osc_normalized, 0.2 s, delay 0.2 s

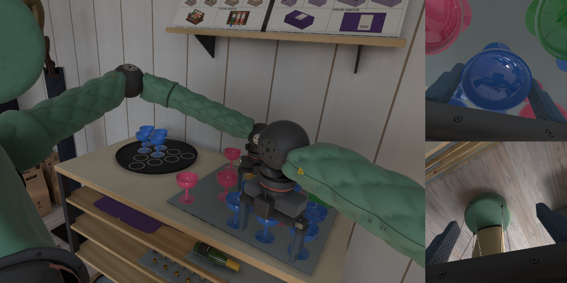R 482 -206 235, 0 0 -100, 0 -100 0, 110. L 819 54 99, 0 0 -100, 68 -73 -1, 88. Base. Camera 81 -407 611, 68 63 -37, 69 -72 6

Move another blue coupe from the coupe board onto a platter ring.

[0.000, 0.000, 0.000, 0.000, 0.000, 0.000, -1.00, -0.002, 0.005, 0.030, 0.004, 0.002, 0.001, -0.53, 0.000, 0.000, 0.000]
